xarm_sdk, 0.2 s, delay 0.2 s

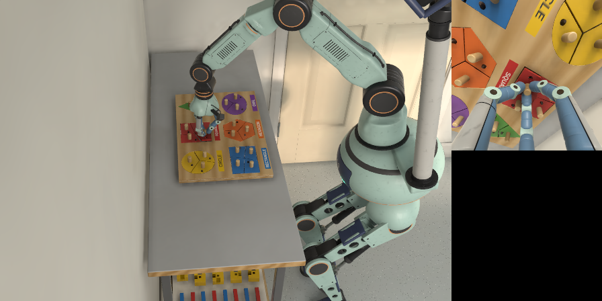R 484 -150 796, 0 -1 -100, 100 3 0, 8, tips 0 -11 147, 12 7 146, -10 6 147. Base. Camera 549 1224 1952, -7 -74 -67, -100 9 1
arm.set_servo_cartesian([483.6, -149.7, 795.6, 179.9, 0.5, 91.9])
arm.set_gripper_position(50)
arm.move_thumb(0.0, -11.5, 146.6)
arm.move_index(11.6, 6.6, 146.3)
arm.move_middle(-10.4, 5.8, 146.7)
base.move(0.0, 0.0, 0.0)

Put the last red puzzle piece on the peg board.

arm.set_servo_cartesian([483.6, -149.8, 787.5, 179.8, 0.5, 91.9])
arm.set_gripper_position(0)
arm.move_thumb(0.0, -5.8, 144.1)
arm.move_index(4.9, 2.7, 142.7)
arm.move_middle(-2.9, 1.4, 142.4)
base.move(0.1, -0.1, 0.0)
